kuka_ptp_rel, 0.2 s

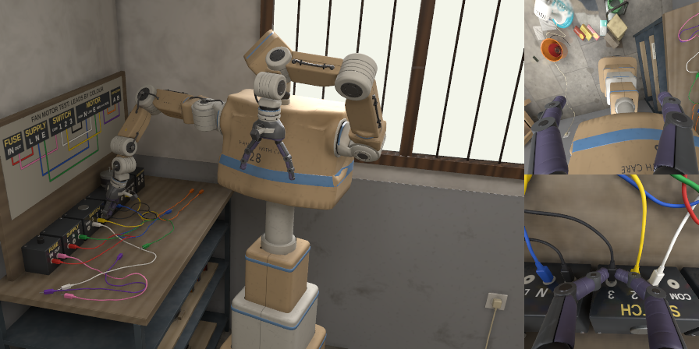R joints 77 107 -126 101 -32 -24 65, 115 -682 51, 8 -34 -93, 97 24 0, 6, tips 0 -11 146, 0 11 146. L joints 141 5 -92 98 -84 51 -84, 275 69 452, 0 0 -100, 0 -100 0, 126, tips 0 75 146, 0 -74 147. Torso joints 632. Base. Camera 1459 617 981, -83 -40 -38, -44 90 3

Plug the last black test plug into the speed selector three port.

R: PTP_REL {A1 0.01, A2 -0.37, A3 0.09, A4 -1.03, A5 0.02, A6 0.76, A7 -0.21}
R: GRIP(0.0)
R: SET_thumb({thumb_x 0.0, thumb_y 3.1, thumb_z -1.8})
R: SET_index({index_x 0.0, index_y -4.9, index_z -2.9})
L: PTP_REL {A1 0.02, A2 -0.13, A3 -0.04, A4 -0.13, A5 0.00, A6 0.02, A7 -0.04}
